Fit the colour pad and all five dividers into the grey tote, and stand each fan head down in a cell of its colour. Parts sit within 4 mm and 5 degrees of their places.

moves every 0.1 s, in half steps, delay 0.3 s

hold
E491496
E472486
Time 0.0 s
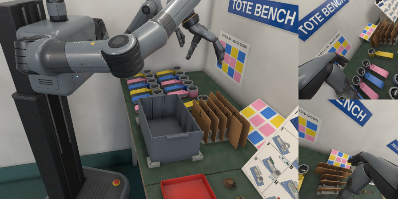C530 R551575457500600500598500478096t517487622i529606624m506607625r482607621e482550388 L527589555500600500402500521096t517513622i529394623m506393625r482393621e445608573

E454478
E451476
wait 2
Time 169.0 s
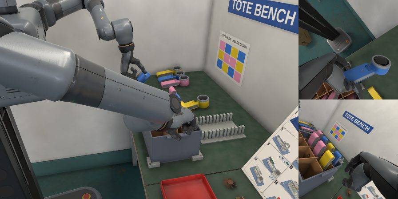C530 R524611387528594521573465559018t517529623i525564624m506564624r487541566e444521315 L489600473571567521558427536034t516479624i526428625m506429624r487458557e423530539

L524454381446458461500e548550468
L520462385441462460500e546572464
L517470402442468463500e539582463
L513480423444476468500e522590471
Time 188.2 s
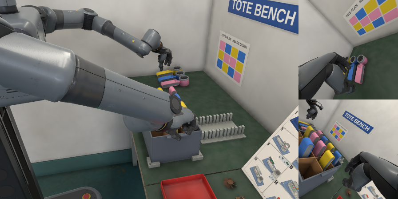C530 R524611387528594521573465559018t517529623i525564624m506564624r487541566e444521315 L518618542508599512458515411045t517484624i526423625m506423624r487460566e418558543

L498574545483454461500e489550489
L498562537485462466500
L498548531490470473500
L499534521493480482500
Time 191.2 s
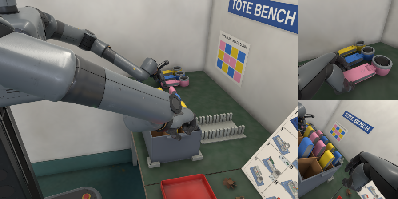C530 R524611387528594521573465559018t517529623i525564624m506564624r487541566e444521315 L519646559550586510521499402034t516479624i526429625m506429624r487460561e415578537

L502410407523526503500e502470513
L497414400531532502500e506474508
L497416397537536502500r500499498e510474504
L494418394541540504500e517474500
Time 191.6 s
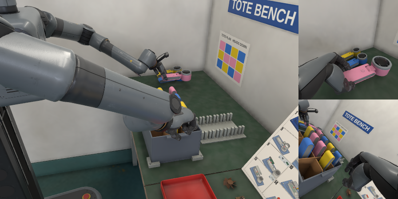C530 R524611387528594521573465559018t517529623i525564624m506564624r487541566e444521315 L520627541550585513506512401034t516479623i526429625m506429624r487459558e414572541

L493420393545542505500e523470497
L491422391547544506500e525470494
L490424390550546506500e530464493
L489428388552546506500e532462490
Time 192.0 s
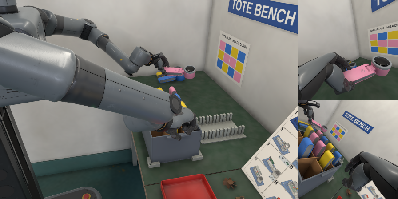C530 R524611387528594521573465559018t517529623i525564624m506564624r487541566e444521315 L518611522552582524480539410034t516479623i526429625m506429624r487458557e418566541

L487430390552546506500e534462485
L486434388554548508500e535458481
L484438387554548508500e535454478
L484442387554548508500e536444477
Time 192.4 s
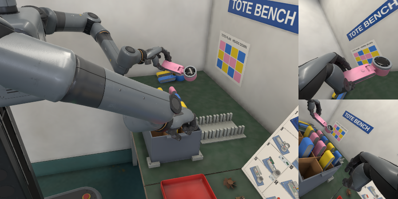C530 R524611387528594521573465559018t517529623i525564624m506564624r487541566e444521315 L516593494559572537448569450034t516479623i526429625m506428624r486458556e425558539

L484444384555548509500e536442471
L483448383555548509500e534442468
L481452381555548509500e532438464
L480458380558550509500e529434459
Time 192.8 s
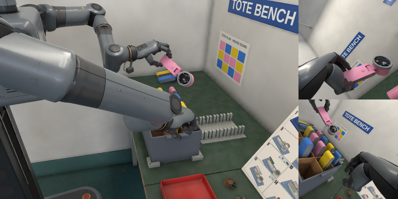C530 R524611387528594521573465559018t517529623i525564624m506564624r487541566e444521315 L513579469569559542434575504034t516479623i526429625m506428624r487458556e433546533

L480464380560550511500t506467489r500499500e526430453
L481474379558550512500e525430446
L481484379558550512500e520428442
L482498387557546513500
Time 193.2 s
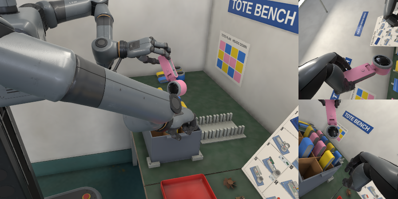C530 R524611387528594521573465559018t517529623i525564624m506564624r487541566e444521315 L509570442580547538440555559034t516479623i526429625m506428624r486457556e440532524

L485514401551542513500
L486530422544538512500
L491544446537530511500e511476455
L495548468527522510500e509488465
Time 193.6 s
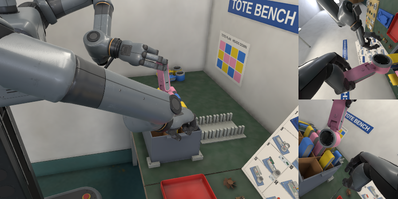C530 R524611387528594521573465559018t517529623i525564624m506564624r487541566e444521315 L506570420587541529460522589034t517479624i526428625m506429624r486457556e444519510

L498544482518514507500e508500477
L498532493510508504500e506506489
L499514499503504503500
hold
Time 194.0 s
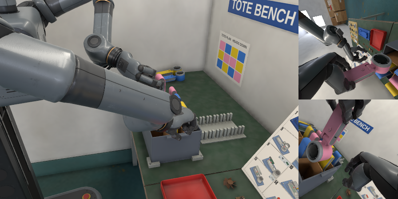C530 R524611387528594521573465559018t517529623i525564624m506564624r487541566e444521315 L504580410589541523476498597034t517479624i526428625m506429624r486457556e447516501

hold
hold
L499510499499502499500
L499520496497504497500
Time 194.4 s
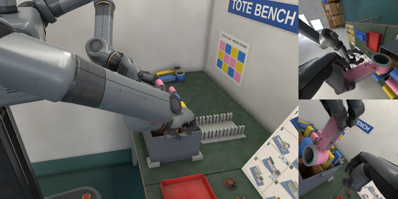C530 R524611387528594521573465559018t517529623i525564624m506564624r487541566e444521315 L504582410588541522478497597034t517479624i526428625m506429624r486457556e447516501

L497526497499504499500
L499530501
L499542501
L499554499e514536488
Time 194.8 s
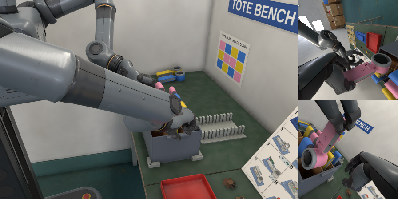C530 R524611387528594521573465559018t517529623i525564624m506564624r487541566e444521315 L504586410589541519480498598034t517479624i526428625m506429624r486457556e448520502

L499562499e514542488
L497568500e514548488
L499566501e511548489
L499562501e508548489
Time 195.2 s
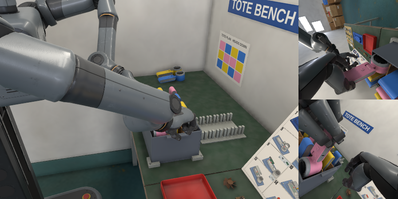C530 R524611387528594521573465559018t517529623i525564624m506564624r487541566e444521315 L504599410589541520480498598034t517479624i526428625m506429624r486457556e451528500

L497550500e506538491
L499534499e504524493
L500526500e503520497
L499522499e503516497
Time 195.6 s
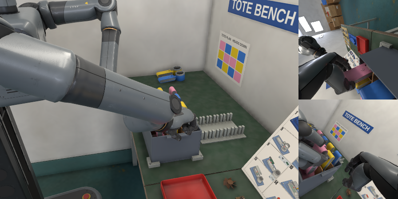C530 R524611387528594521573465559018t517529623i525564624m506564624r487541566e444521315 L504612410589541520479498598034t517479624i526428625m506429624r486457556e453538497

L499514501e501508499
hold
hold
hold
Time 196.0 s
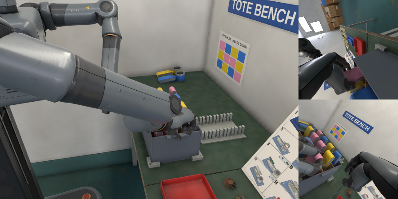C530 R524611387528594521573465559018t517529623i525564624m506564624r487541566e444521315 L504616410589541520479498598034t517479624i526428625m506429624r486457556e453542496

L499498499t501483496i499509498m500508497
Lt500499500i500501500m500501500
Lt500501500i500499500m500499500
Lt500501500i500498500m500498500
Lt500501500i500498500m500498500
Lt500502500i500498500m500497500
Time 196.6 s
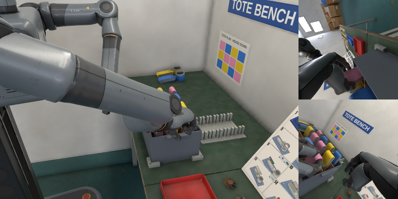C530 R524611387528594521573465559018t517529623i525564624m506564624r487541566e444521315 L504616410589541520479498598038t517481624i526426625m506427625r486457556e453542496

Lt500504500i500496500m500495500r500502504
Lt500503500i500497500m500497500r500503506
Lt500501500r500503507
Lr500501506
Lr500500504
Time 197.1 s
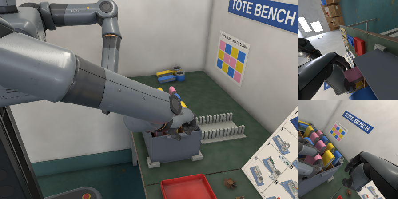C530 R524611387528594521573465559018t517529623i525564624m506564624r487541566e444521315 L504616410589541520479498598044t517484624i526424625m506423625r487458558e453542496

L499500499t500499500
L496488499r500500501
L491468497r500500501
L489444506501504501500e492450517
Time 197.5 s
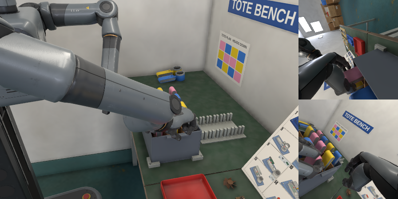C530 R524611387528594521573465559018t517529623i525564624m506564624r487541566e444521315 L504616410589541520479498598045t517484624i526423625m506423625r487460565e453542496

L492424520507508501500e483422529
L498416545517514505500
L504420571527524507500
L507442596535532509500
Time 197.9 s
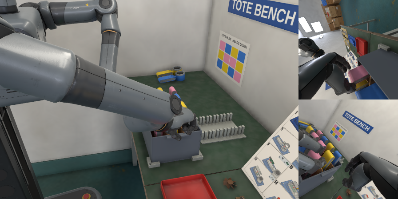C530 R524611387528594521573465559018t517529623i525564624m506564624r487541566e444521315 L502607410589541518482497598045t517484624i526423625m506423625r487460566e452531500

L507472616543538511500
L510492627547542512500
L513500633550544515500
L515500634550546515500
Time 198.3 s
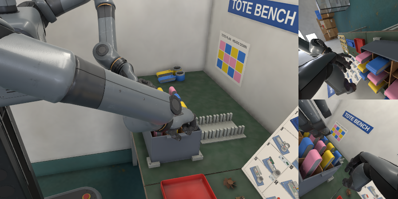C530 R524611387528594521573465559018t517529623i525564624m506564624r487541566e444521315 L503592430590542507506470595045t517484624i526423625m506423625r487460567e437510516

L512500634551546513500
L513500636553546515500e465466499
L515498634553544515500e479486505
L515500634553544515500e488508519
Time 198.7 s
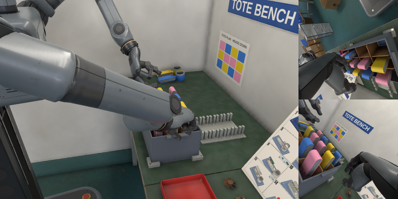C530 R524611387528594521573465559018t517529623i525564624m506564624r487541566e444521315 L505592454587549495536443574045t517484624i526423625m506423625r487460567e423499523

L513502636553546515500e495524526
L513506636553546515500e500534528
L514512631551544513500e506542528
L514526629550542512500e512546525
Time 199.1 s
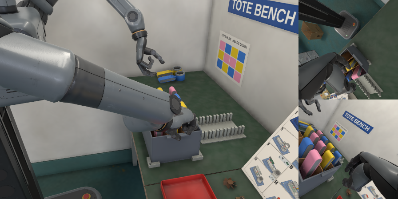C530 R524611387528594521573465559018t517529623i525564624m506564624r487541566e444521315 L508591486578561486563426525045t517484624i526423625m506423625r487460567e419500527

L513544624550542512500e517548520
L511560617548540511500e523540508
L511570609545538511500e526544505
L511576603543536511500e527546504
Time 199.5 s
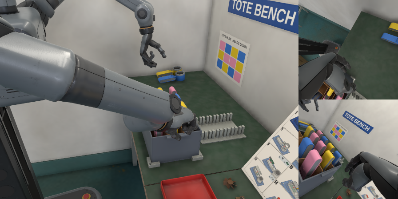C530 R524611387528594521573465559018t517529623i525564624m506564624r487541566e444521315 L510595510569571486569430482045t517484624i526423625m506423625r487460567e420510533

L508578603541536509500e525546502
L508580603541536509500e525552502
L510580602541538509500e524556501
L510580599541538509500e525562500
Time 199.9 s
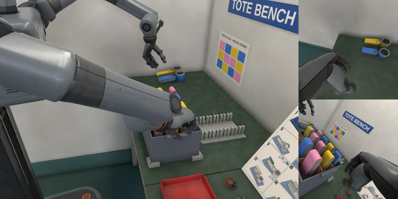C530 R524611387528594521573465559018t517529623i525564624m506564624r487541566e444521315 L512611533560580492562448442045t517484624i526423625m506423625r487460567e425519534

L508580600541536509500e524562495
L508576592540534508500e520568497
L507568579534530508500e515566496
L505554564527524507500
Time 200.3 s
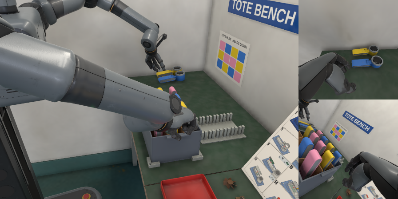C530 R524611387528594521573465559018t517529623i525564624m506564624r487541566e444521315 L514628556553585501545473415045t517484624i526423625m506423625r487460567e430532535

L503538548521518504500
L502524527513512501500
L502512510e499516501
hold
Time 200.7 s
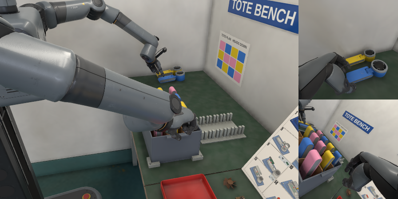C530 R524611387528594521573465559018t517529623i525564624m506564624r487541566e444521315 L516642573549586511526498404045t517484624i526423625m506423625r487460567e433543533

hold
hold
hold
L500516497
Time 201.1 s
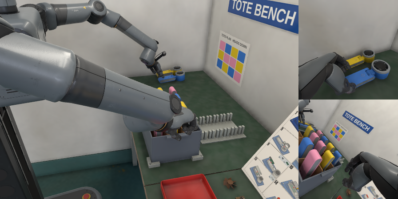C530 R524611387528594521573465559018t517529623i525564624m506564624r487541566e444521315 L516643575550586512524500403045t517484624i526423625m506423625r487460567e433545534

L503532497
L506536497
L506530494
L504518496
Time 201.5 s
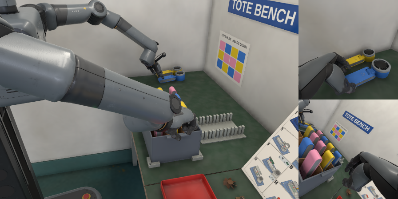C530 R524611387528594521573465559018t517529623i525564624m506564624r487541566e444521315 L516648574549586512524500403045t517484624i526423625m506423625r487460567e434548533

L500506497
Li500501500
hold
Lt500497500i500504500m500503500
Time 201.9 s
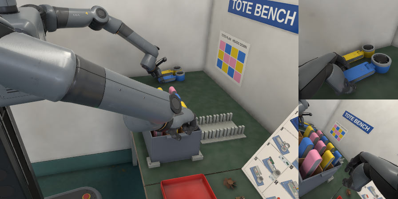C530 R524611387528594521573465559018t517529623i525564624m506564624r487541566e444521315 L517651574549586512524500403045t517484624i526422625m506423625r487460567e435552531

Lt500495500i499506500m500505500
Li499506500m500505500
Lt500495500m500505500
Lt500501500i500501500m500505500
